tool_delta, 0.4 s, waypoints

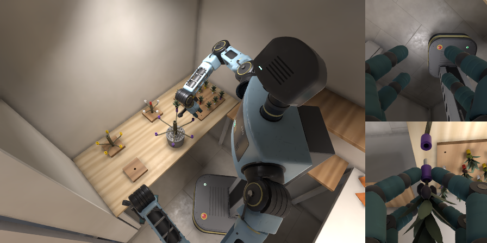R 84 948 707, 32 90 28, -66 0 76, 7, tips 19 -11 130, 19 12 130, -19 6 129, -19 -5 129. L -127 907 155, 0 100 0, 10 0 100, 39, tips 19 27 131, 19 -28 131, -19 -28 131, -19 28 131. Base. Camera 1201, 1 83 56, 100 -1 0

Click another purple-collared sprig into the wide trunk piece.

R511501522500500500493t500508497i500487494m500490495r500510495 L500500500500500500501t500500500i500500501m500500501r500500500 B500500499
